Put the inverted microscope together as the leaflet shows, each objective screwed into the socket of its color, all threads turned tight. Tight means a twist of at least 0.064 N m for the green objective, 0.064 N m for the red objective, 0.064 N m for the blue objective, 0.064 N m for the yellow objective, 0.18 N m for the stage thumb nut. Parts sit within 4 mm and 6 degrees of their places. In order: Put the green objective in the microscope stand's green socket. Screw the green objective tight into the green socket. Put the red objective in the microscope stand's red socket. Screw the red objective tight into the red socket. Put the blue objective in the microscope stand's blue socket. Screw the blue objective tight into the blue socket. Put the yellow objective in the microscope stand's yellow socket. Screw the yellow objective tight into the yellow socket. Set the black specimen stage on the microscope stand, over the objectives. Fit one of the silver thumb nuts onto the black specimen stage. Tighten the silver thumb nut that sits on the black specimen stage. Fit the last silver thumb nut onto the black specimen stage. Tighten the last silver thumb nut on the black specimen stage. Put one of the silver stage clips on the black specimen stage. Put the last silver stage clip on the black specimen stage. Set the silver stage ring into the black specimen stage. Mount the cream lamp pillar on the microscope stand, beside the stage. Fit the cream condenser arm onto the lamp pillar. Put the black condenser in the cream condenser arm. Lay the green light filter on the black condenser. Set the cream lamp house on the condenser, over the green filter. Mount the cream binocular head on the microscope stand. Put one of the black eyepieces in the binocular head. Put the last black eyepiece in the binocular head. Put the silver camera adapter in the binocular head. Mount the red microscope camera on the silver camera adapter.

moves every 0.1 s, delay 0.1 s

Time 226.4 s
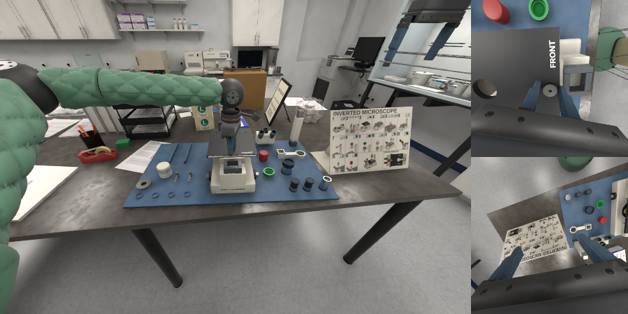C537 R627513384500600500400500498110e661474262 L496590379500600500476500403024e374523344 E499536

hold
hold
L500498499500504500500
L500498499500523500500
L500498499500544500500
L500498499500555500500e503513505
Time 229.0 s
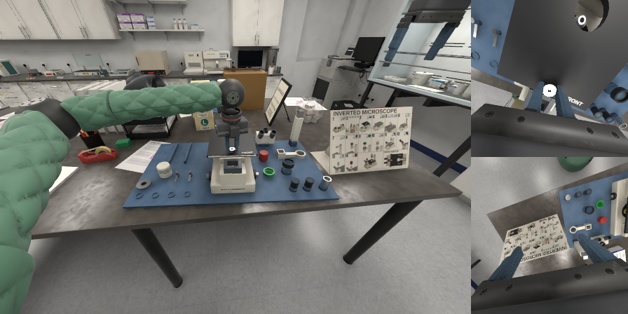C537 R627513384500600500400500498110e661474262 L496590379500600500600500506023e374544348 E499536

L499498500500556500500
L499498500500556500500e505507503
L499498500500551500500
L500498500500534500500
hold
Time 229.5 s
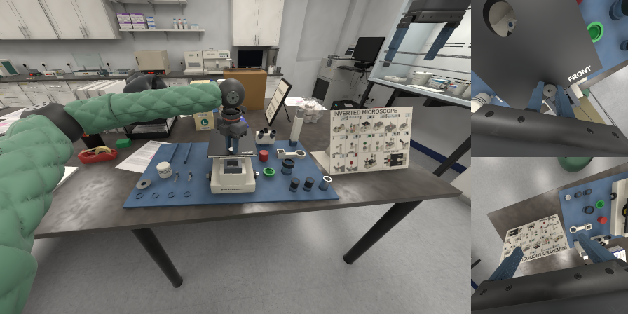C537 R627513384500600500400500498110e661474262 L496590379500600500566500425023e374547349 E499536

hold
hold
L500497500500500499512
hold
hold
hold
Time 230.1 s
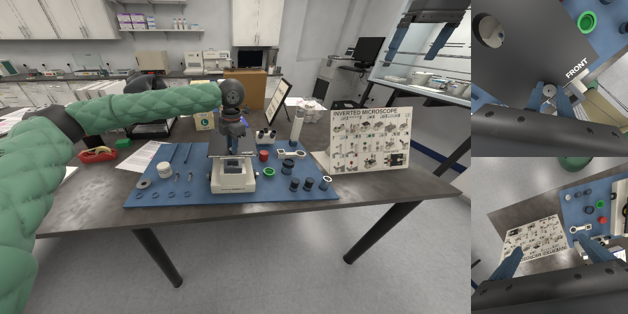C537 R627513384500600500400500498110e661474262 L496589379500600500557500418035e374547349 E499536

L499499498500496500500
L498499498500476500500e502498501
L498499498500455500500
L499499498500445500500
L499499499500445500500e505497502
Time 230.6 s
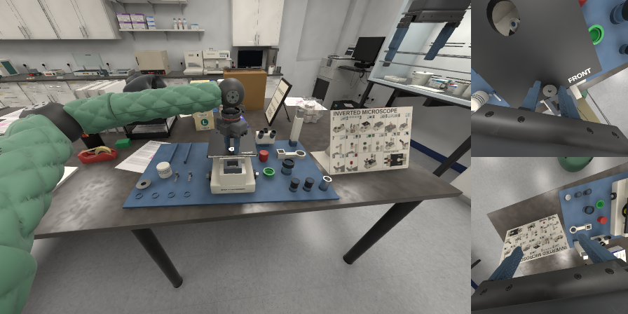C537 R627513384500600500400500498110e661474262 L496590379500600500581500442035e374546348 E499536

L499498499500444500500
L499498499501444500500e503494501
L499499499500443500500
L499498499500444500500e503494501
L499499499500445500500
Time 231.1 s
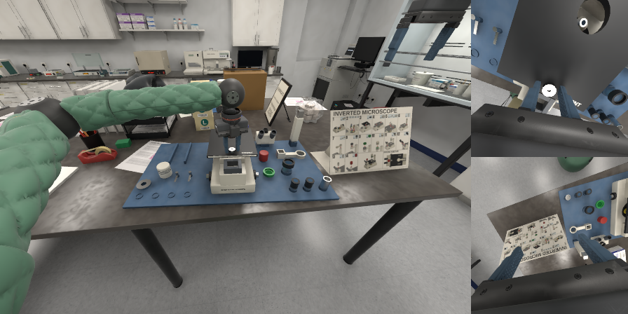C537 R627513384500600500400500498110e661474262 L496590379500600500591500541035e373543348 E499536

L499498498500443500500
L499498498500444500500e503494501
L499499499500444500500
L499499499500445500500
L499499499500444500500e503495501
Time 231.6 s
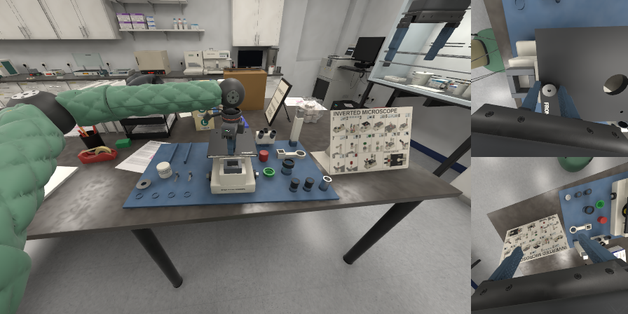C537 R627513384500600500400500498110e661474262 L496590379500600500501500600035e374538347 E499536

L499498499500444500500
L499498499500444500500e504493501
L499498499500444500500
L499498499500445500500e504493501
L499499498500444499500
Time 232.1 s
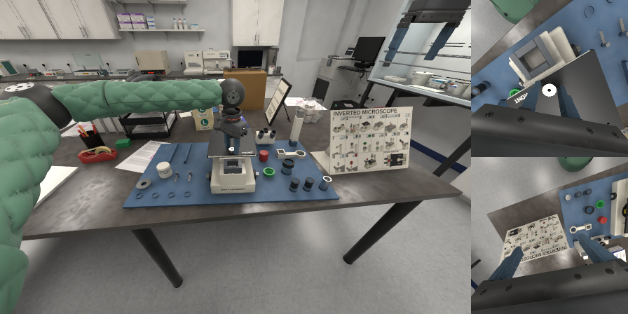C537 R627513384500600500400500498110e661474262 L496590379500600500420500560035e374534347 E499536

L499498498500443499500e503493500
L499499499500444500500
L499498499500443500500
L499499499500444500500e505492501
L499498499500443500500
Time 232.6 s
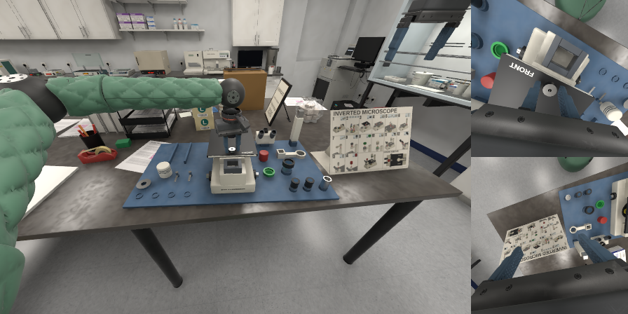C537 R627513384500600500400500498110e661474262 L496590379500600500408500462035e374529346 E499536

L499498499500445500500
L499499498500447500500e504492500
L499499499501467500500
hold
hold
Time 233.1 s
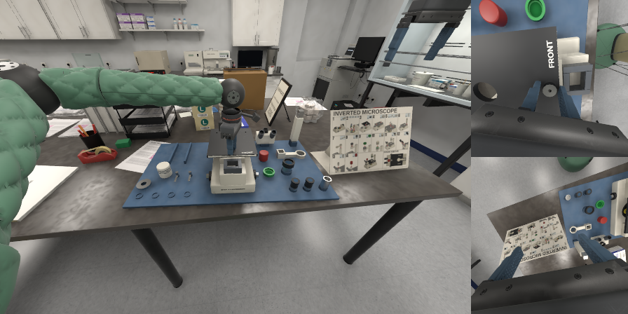C537 R627513384500600500400500498110e661474262 L496590379500600500474500403035e375523345 E499536

L499499498500500500465
hold
hold
hold
L499498499500504500500
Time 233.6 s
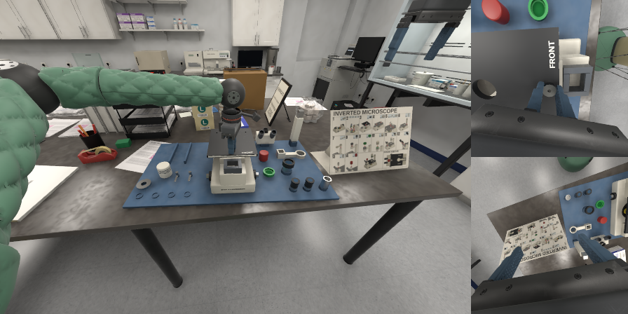C537 R627513384500600500400500498110e661474262 L496590379500600500476500403023e375523345 E499536

L499498499500522500500
L499498499500541500500
L499498500500550500500e503513505
L499498500500552500500
L499498500500553500500
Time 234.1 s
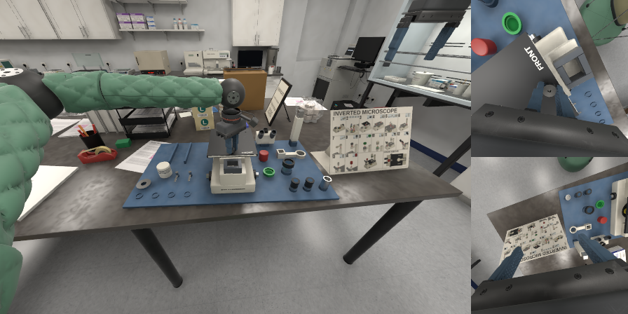C537 R627513384500600500400500498110e661474262 L496590379500600500419500441023e374528346 E499536

L499498500500553500500e502512504
L499498500500553500500
L499498500500552500500
L499498500500553500500e503511504
L499498500500553500500
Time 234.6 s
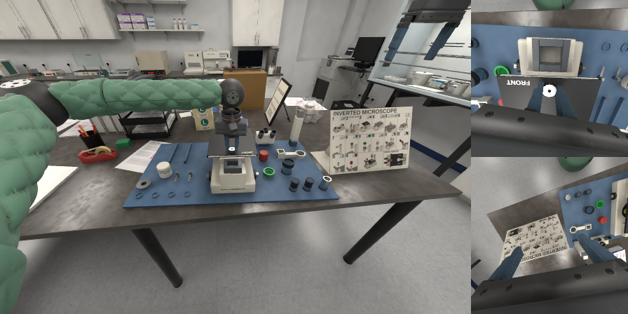C537 R627513384500600500400500498110e661474262 L496590379500600500403500525023e373532346 E499536

L499498500500553500500
L500498500500553500500e504510504
L500498500500553500500
L500498500500552500500
L500498500500552500500e505509504
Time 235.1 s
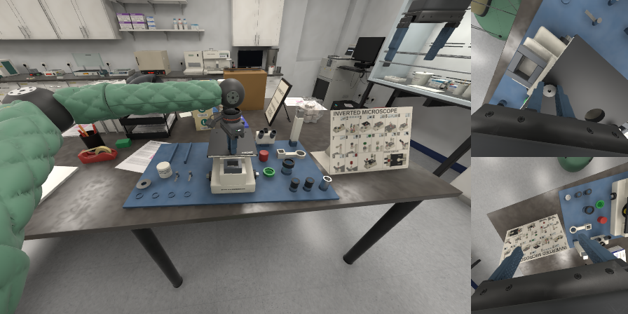C537 R627513384500600500400500498110e661474262 L496590379500600500476500597023e374538347 E499536

L500498499500553500500
L500498499500553500500
L500498499500552500500e503508503
L500498499500553500500
L500498499500553500500
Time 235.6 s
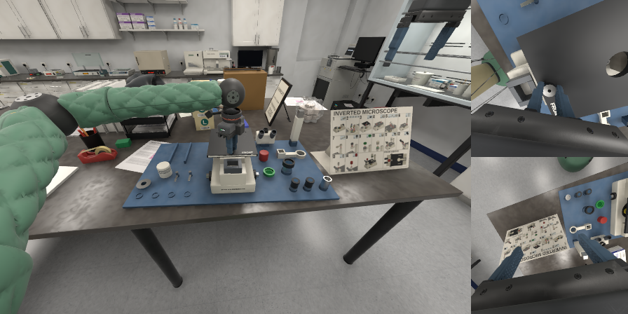C537 R627513384500600500400500498110e661474262 L496590379500600500559500581023e374540348 E499536

L500498499500553499500e504509503
L500498499500554499500
L499498499500554500500
L499498499500554500500e504508503
L499498499500555500500
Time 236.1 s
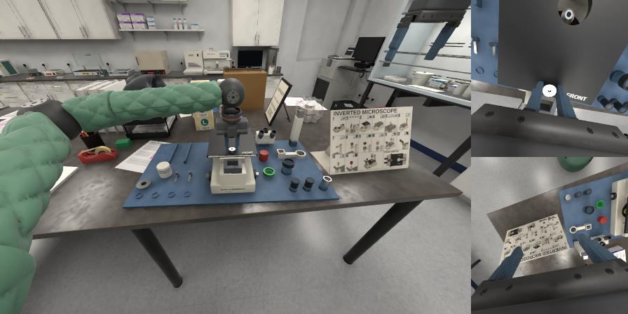C537 R627513384500600500400500498110e661474262 L496590379499600500600501497025e374544348 E499536

L499498499500551499500e502508502
L499499498500532499500
L499499498501512500500
hold
hold
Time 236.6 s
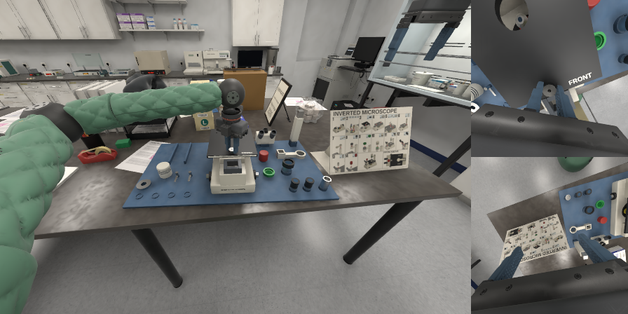C537 R627513384500600500400500498110e661474262 L496590379500600500582500443025e374546348 E499536

L499499499500500500510
hold
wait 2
L499498499
L499495498
L499491498
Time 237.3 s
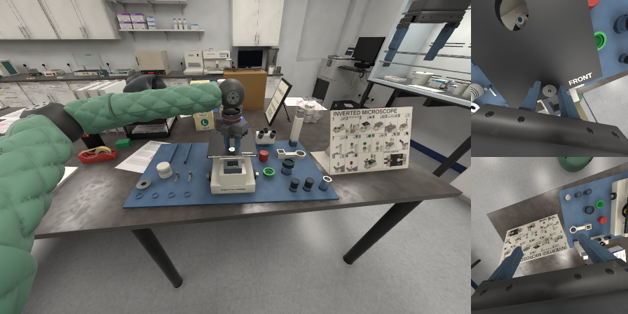C537 R627513384500600500400500498110e661474262 L496590379500600500582500443035e374546348 E499536

L497486499500496500500
L495482500500490500497
L490483500500480500500
L485488500500470500500e493492495
L480495500500461499500e488494492
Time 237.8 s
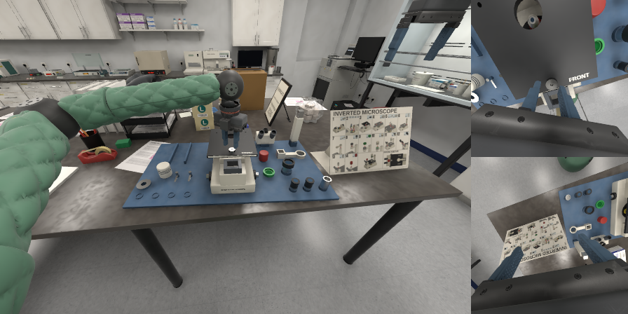C537 R627513384500600500400500498110e661474262 L494583379500600500590500457035e373543347 E499536

L477499501500454499500e486498491
L476501501500450500500e486499491
L476502501500449500500e487499491
L477502501500449500500e487499491
L477503501500449500500e486498490
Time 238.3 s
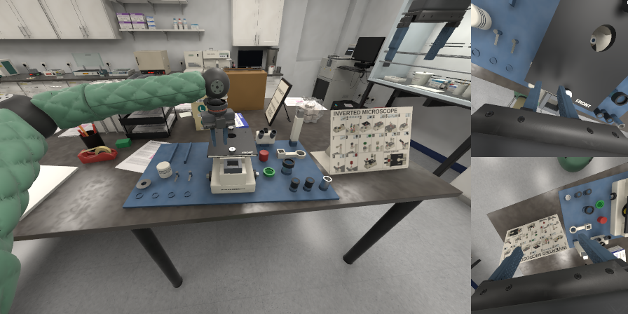C537 R627513384500600500400500498110e661474262 L482583380500600500588500547032e361539340 E499536

L477503501500449500500e486499490
L476502501500449500500e487500490
L476502501500450500500e487500490
L476504502500448500500e487502490
L476508502500449500500e487504490
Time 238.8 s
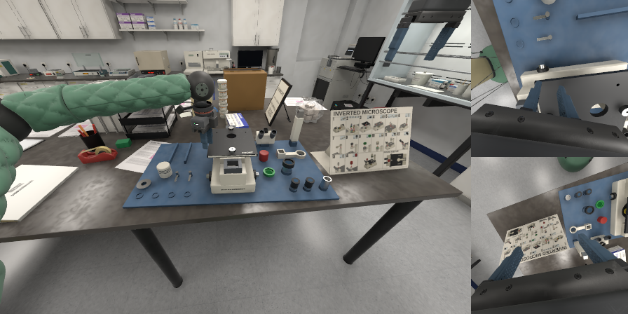C537 R627513384500600500400500498110e662474262 L471585382500600500522500597032e354538334 E499536

L476515501500449500500e487507490
L476524501500449500500e487509490
L476532501500448500500e488514491
L476539501500449500500e488517491
L477541501500451500500e489520492
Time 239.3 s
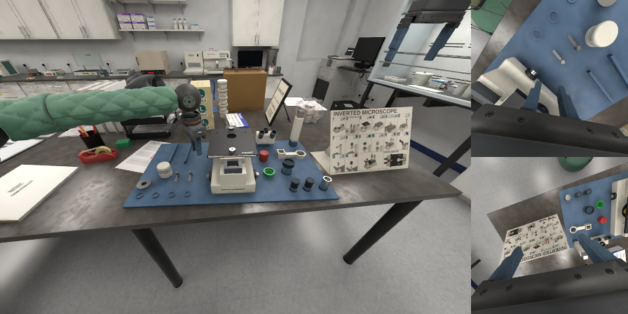C537 R627513384500600500400500498110e662474262 L459596383500600500433500574032e345541327 E499536

L478540501500453500500e489521492
L481536501500458500500e492518494
L485527500500468500500e495514496
L490517500501478500500e499509499
L494508500501489500500
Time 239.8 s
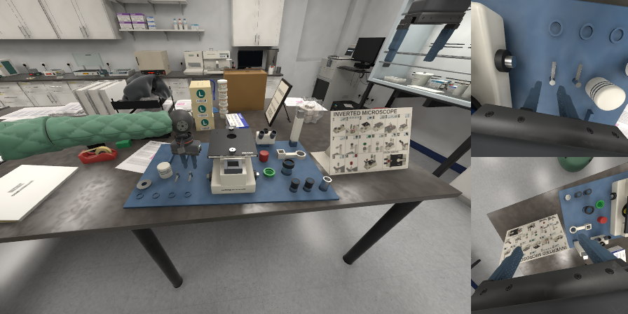C537 R627513384500600500400500498110e662474262 L449617384500600499400500505032e339550322 E499536

hold
hold
hold
L499502499
L499505499
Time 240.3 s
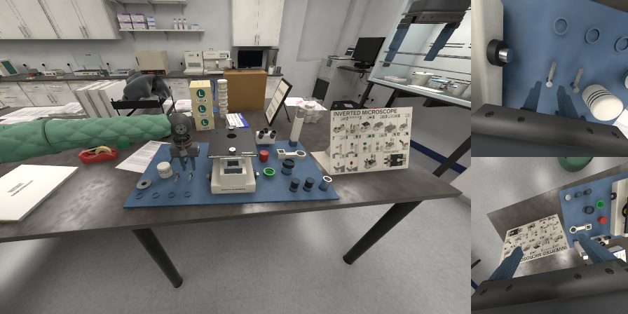C537 R627513384500600500400500498110e662474262 L447619384500600500400500495032e338550321 E499536

L500509499
L500511499
L499511499
L499508499500500500468
hold
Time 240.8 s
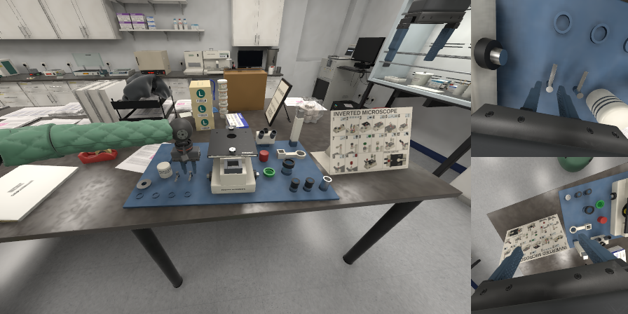C537 R627513384500600500400500498110e662474262 L447624384500600500400500495032e339553322 E499536

L499500498
hold
hold
L499495499
L500490499
L501481500
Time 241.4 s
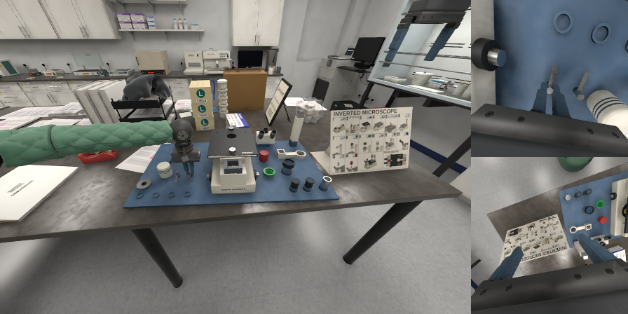C537 R627513384500600500400500498110e662474262 L447625384500600500400500495011e339553322 E499536

L504473501e506489506
L510462505e510484510
L515454508e515480514
L520449511e520480518
L525447514e526479522
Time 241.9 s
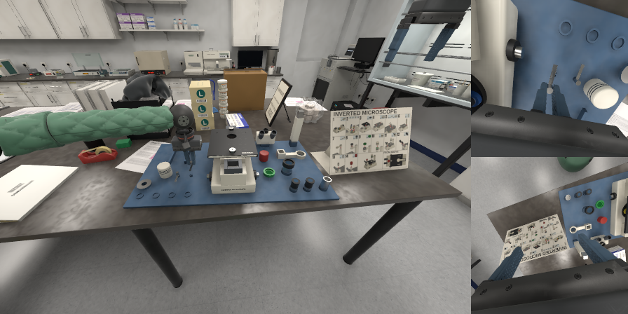C537 R627513384500600500400500498110e662474262 L452609387500600500400500495011e342546324 E499536

L530451516e531478525
L533458519e534480526
L539468522e541486530
L544479525e548490533
L549489528
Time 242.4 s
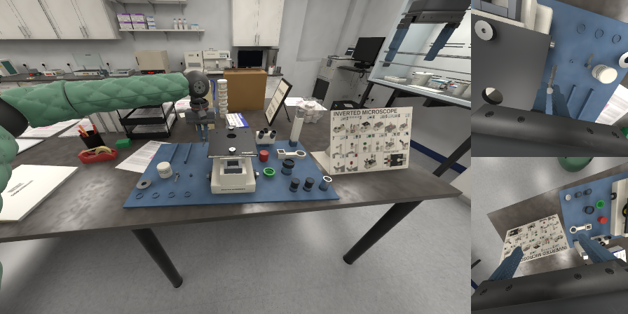C537 R627513384500600500400500498110e662474262 L468585396500600500400500495011e357534336 E499536

L551495529
L552499529
L551500528e558502528
L547501526e554503523
L542501523e552503520
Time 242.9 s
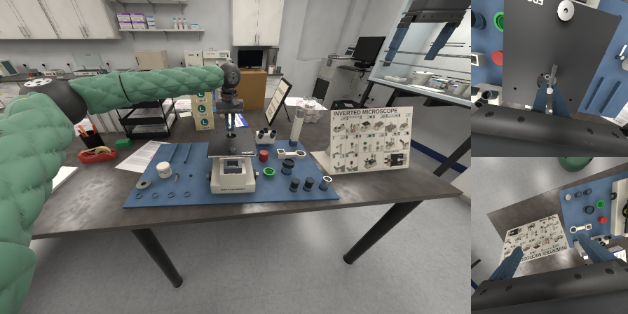C537 R627513384500600500400500498110e661474262 L499583413499600499400499495011e390532353 E499536

L531502518
L520501512
L509500506
L502499501
hold
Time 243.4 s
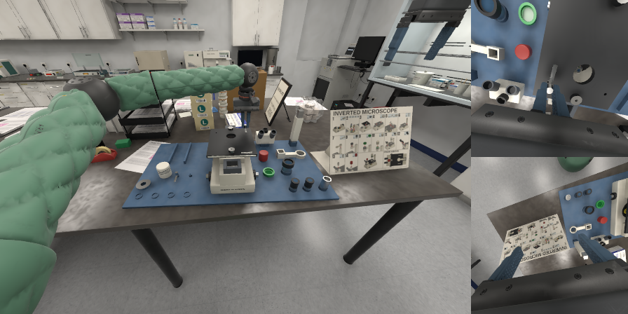C537 R626513384500600500400500498110e661474261 L511584421500600500400500495011e401533357 E499536

hold
hold
L499500499
L499501499
L499503498
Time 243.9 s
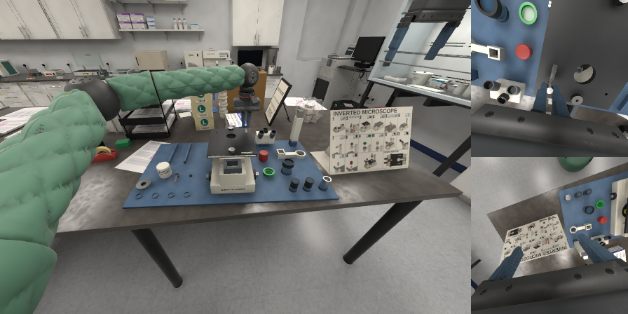C537 R626513384500600500400500498110e661474262 L512584421500600500400500495011e401533357 E499536

L499504498
L499506499
L499507499
L499507498
L499505498
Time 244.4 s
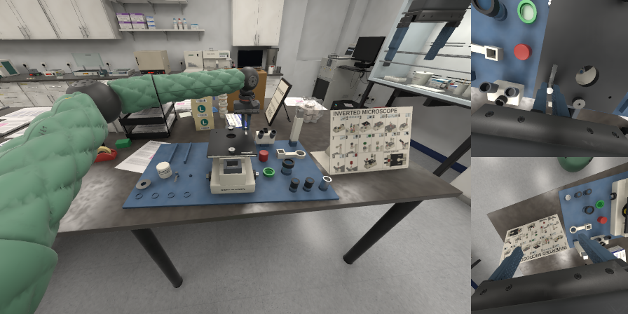C537 R626513384500600500400500498110e661474262 L512588421500600500400500495011e401535358 E499536

L499503499
L499501499
hold
hold
L499500499500500499520
hold
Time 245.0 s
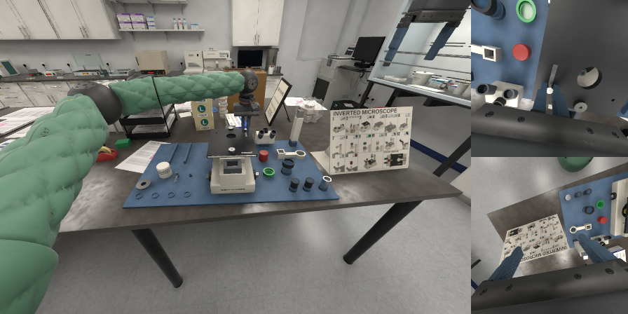C537 R626513384500600500400500498110e661474262 L512590421500600500400500495011e401536358 E499536

hold
hold
hold
hold
L499496498
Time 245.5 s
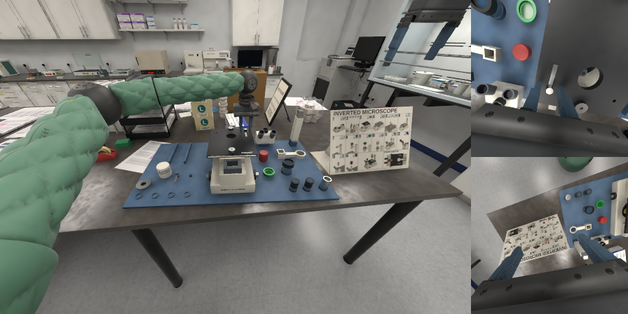C537 R626513384500600500400500498110e661474262 L512590421501600500400501495031e401536358 E499536

L499493498
L496489498500499500500
L493485496500498500500e503494500
L485484492500496500500e494493497
L474486487500493500500e483495494
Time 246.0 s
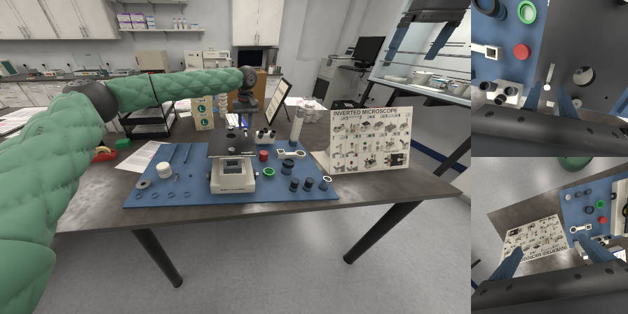C537 R626513384500600500400500498110e661474261 L509585419500600500400500492031e398533356 E499536

L462491482500490500500e469499489
L453498477500487500500e460503485
L447502475500485500500e456505482
L445504474500485500500e453505478
L446505473499485500500e456506477
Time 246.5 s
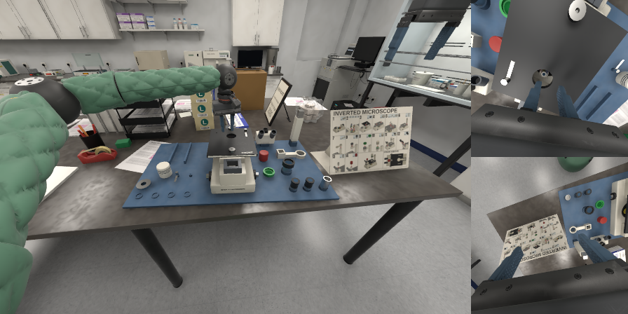C537 R626513384500600500400500498110e661474262 L485584408500600501405501469031e374532346 E499536

L447506473499485500500e457508475
L448510475499485500500e459509474
L450516477499486500500
L453524477500487500500
L458531479500488500500
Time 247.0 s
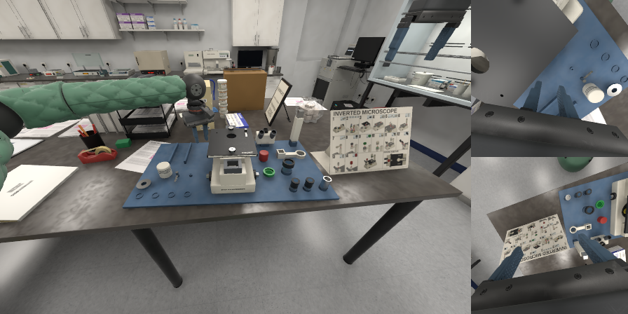C537 R627513384500600500400500498110e662474262 L458592396501600501416501445031e349537330 E499536

L459536480499489500500e471519476
L461538481499489500500e473519476
L463537482500490501500e476519477
L465536483500490501500e480518479
L472528485500492500500e485515483
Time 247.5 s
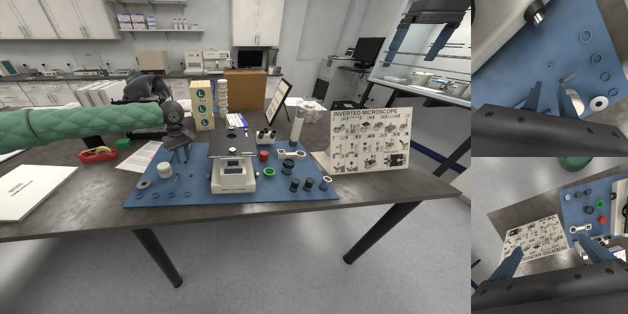C537 R627513384500600500400500498110e662474262 L438612386500600500429500429031e334546316 E499536

L479520489500494500500
L488511493500497500500
hold
hold
hold
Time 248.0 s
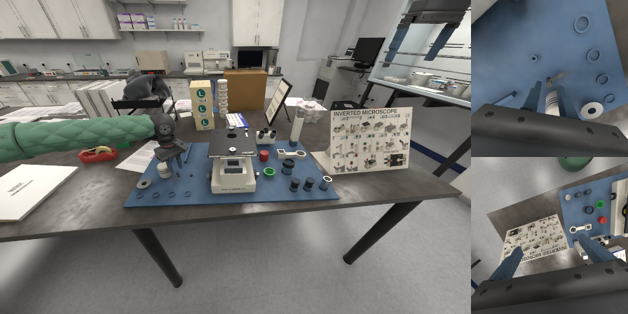C537 R627513384500600500400500498110e662474263 L433618384500600500433500426031e330549311 E499536

L499499499
L498500499
L498503499
L499507499
L500511500
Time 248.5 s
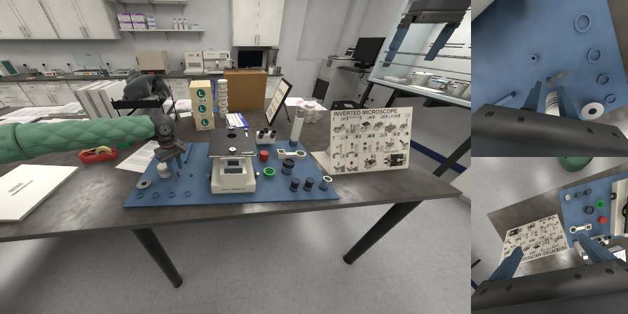C537 R627513384500600500400500498110e662474263 L432620384500600500433500426031e330549311 E499536

L500512500
L499509500
L499505499500500500468
L499502498
hold
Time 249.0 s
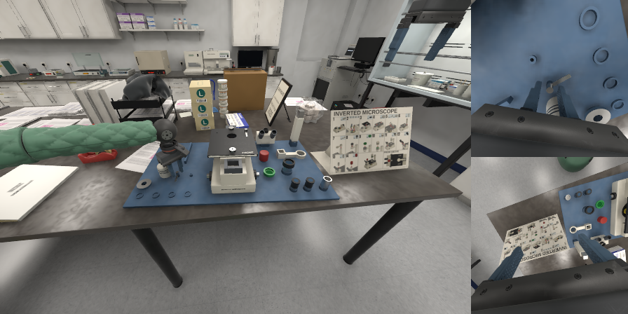C537 R627513384500600500400500498110e662474262 L432625384500600500433500426013e330552312 E499536

hold
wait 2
L499497499
L499493499
L500485500
L501475501e502489503
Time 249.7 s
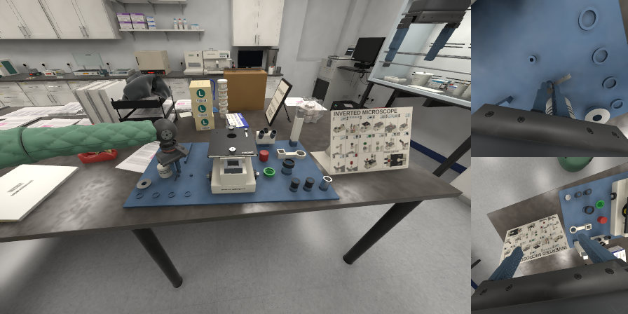C537 R627513384500600500400500498110e662474262 L432624384500600500433500426011e330551311 E499536

L506466504e508485509
L514460510e515484517
L524459518e523484526
L533460526
L539462531
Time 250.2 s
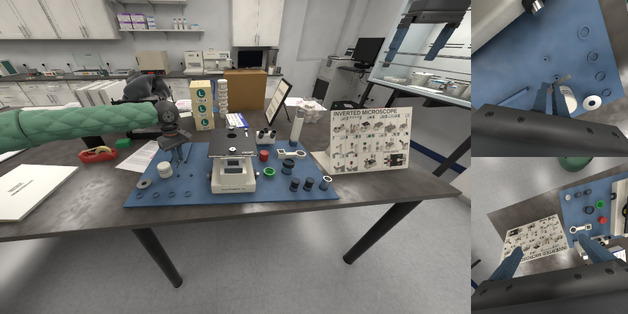C537 R627513384500600500400500498110e662474263 L439606389500600500433500426011e335543317 E499536

L541463532
L542465533e545484538
L543468533e547483536
L542475533
L540483532
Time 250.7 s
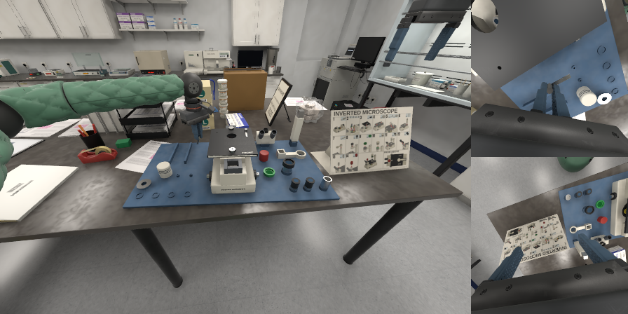C537 R627513384500600500400500498110e662474262 L463587408500600499433499426011e361532338 E499536

L533491527
L525497520
L514499511
hold
hold
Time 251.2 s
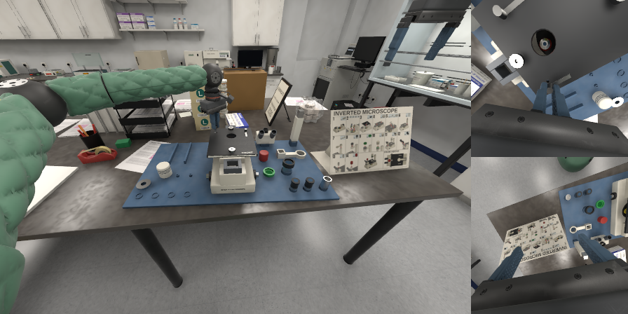C537 R627513384500600500400500498110e661474262 L476584419500600499433499426011e373532345 E499536

hold
L499499499
L500500500
hold
L499501499
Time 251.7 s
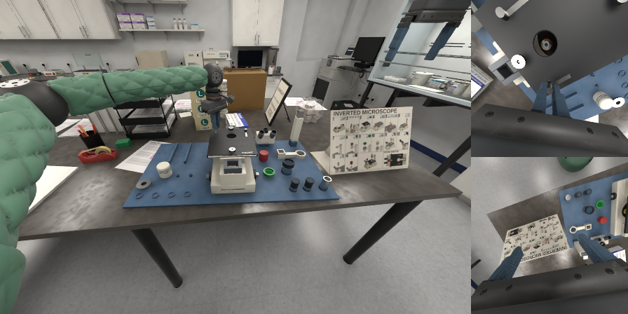C537 R627513384500600500400500498110e661474262 L477584419500600500433500426011e373532346 E499536

L498502498501500499500
L498504498
L499506499
L499507499e506504504
L499507499
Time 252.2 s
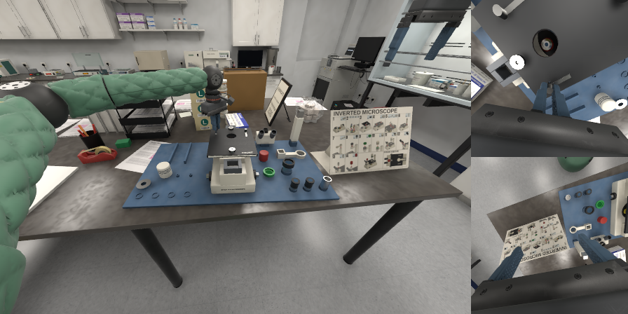C537 R627513384500600500400500498110e662474262 L477586419500600500433501426011e373534346 E499536

L499506499
L499505499
L499502499
hold
hold
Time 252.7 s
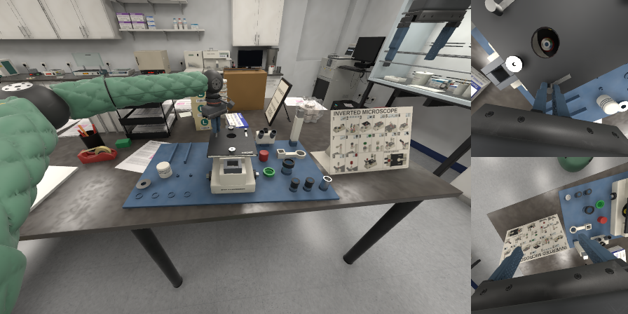C537 R627513384500600500400500498110e661474262 L477590419501600500433501426011e373534346 E499536

L499500498500500500520
hold
hold
hold
hold
L499494499
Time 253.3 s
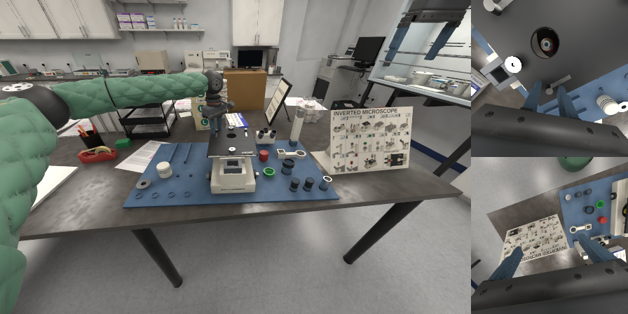C537 R627513384500600500400500498110e661474262 L477590419500600500433500426031e373534346 E499536

L498490499
L497483498
L494478495500500500540
L484477488500500500540
L473481481500500500540e480495487
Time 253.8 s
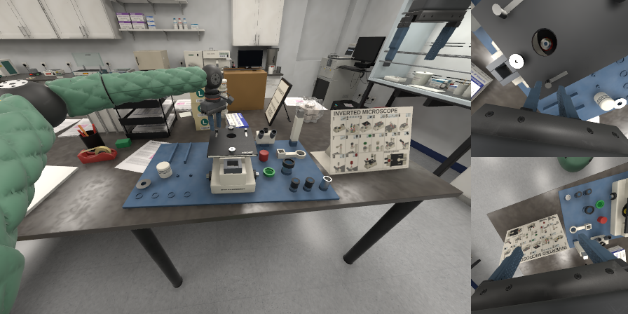C537 R627513384500600500400500498110e661474262 L475583418500600500433500426039e369531343 E499536

L461491474500500500526e469499480
L452502468e461506474
L449513466e459512471
L449518466e458515468
L451521467e460517467
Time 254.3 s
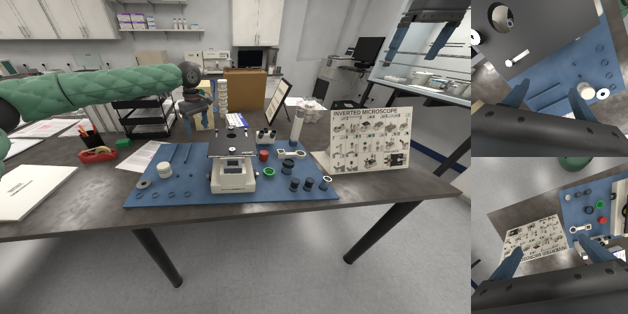C537 R627513384500600500400500498110e662474262 L455582405500600501433501426076e352532331 E499536

L451523466e461518464
L450524466e463518462
L449524466e465516459
L449524465
L449524465
